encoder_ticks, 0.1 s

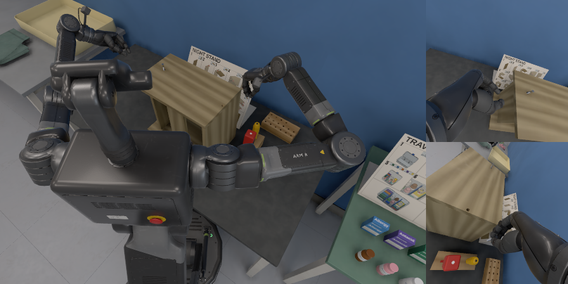R joints 64 81 -49 113 99 -69 -12, 411 -333 374, 1 0 -100, 74 67 1, 0, tips 16 41 124, 24 52 125, 6 53 124, -10 43 57, -21 41 52. L joints 71 25 -21 48 79 -91 19, 619 195 402, -34 -73 -59, -94 24 24, 5, tips 15 -33 125, 16 -62 126, 7 -44 74, -9 -40 66, -22 -39 59. Torso joints 345. Base. Camera -283 -210 1050, 56 2 -83, 3 -100 0
2778,2966,1495,3329,3174,1266,1915,0,16,41,124,24,52,125,6,53,124,-10,43,57,-21,41,52,2857,2327,1807,2596,2943,1016,2266,5,15,-33,125,16,-62,126,7,-44,74,-9,-40,66,-22,-39,59,345,0,0,2048

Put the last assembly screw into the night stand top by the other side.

2841,2918,1515,3383,3171,1190,2006,0,16,46,122,23,50,123,6,50,123,-10,42,56,-21,42,51,2854,2327,1807,2594,2943,1018,2263,5,15,-33,125,15,-62,125,7,-44,75,-9,-40,66,-21,-39,59,347,0,0,2048
